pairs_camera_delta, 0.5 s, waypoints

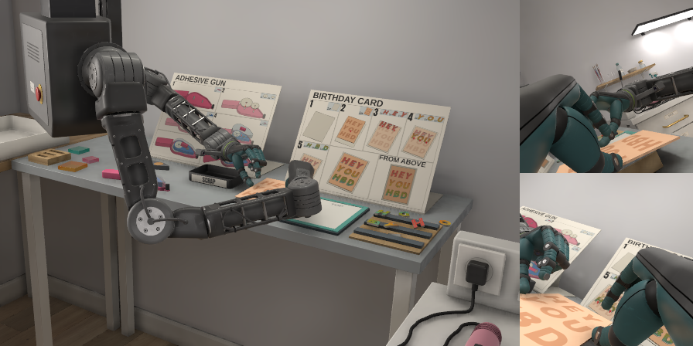R 81 33 1642, -12 38 92, 16 -90 40, 13, tips 13 27 124, 15 65 125, 7 44 74, -10 40 66. L -16 13 1690, 33 82 -47, -50 57 65, 14, tips 15 -26 125, 15 -66 126, 6 -44 74, -10 -40 66. Base. Camera 1435, 3 -95 -30

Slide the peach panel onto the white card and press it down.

R: position x=+10 y=+0 z=-4 rotation rx=+0.0 ry=+0.6 rz=+0.3 grip=-3 thumb thumb_x=+7 thumb_y=+3 thumb_z=+0 index index_x=-1 index_y=+0 index_z=+0 middle middle_x=+0 middle_y=+0 middle_z=+0 ring ring_x=+0 ring_y=-1 ring_z=-1 | L: position x=+10 y=+0 z=-6 rotation rx=+0.4 ry=+0.4 rz=+0.1 grip=-14 thumb thumb_x=-1 thumb_y=-8 thumb_z=-2 index index_x=+0 index_y=+0 index_z=+0 middle middle_x=+0 middle_y=+1 middle_z=+0 ring ring_x=+0 ring_y=+0 ring_z=-1 | base forward=+0 left=+0 turn_left=+0.0
